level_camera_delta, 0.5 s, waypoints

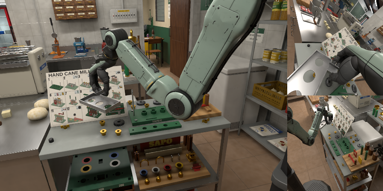R -204 313 813, 4 100 0, -77 3 64, 30, tips 19 32 149, 30 81 150, 8 81 149, -14 52 67. Camera 515, -2 39 92, 100 5 0

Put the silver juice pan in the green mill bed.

R650553526505565500486t502530490i498484495m499487495r500500500
